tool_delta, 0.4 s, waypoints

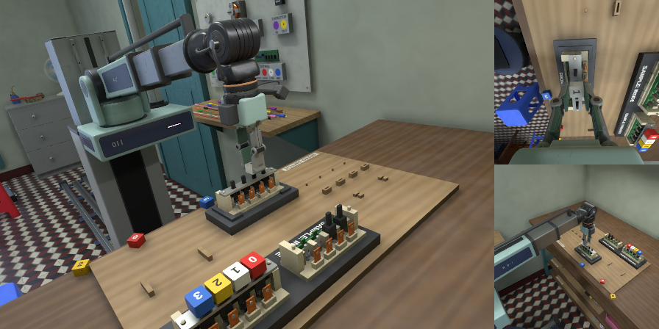R -26 242 591, 0 100 0, 62 0 -78, 23. Base. Camera 352, -6 38 92, 99 15 0

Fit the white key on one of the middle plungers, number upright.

R500500511500500500490 B500500500
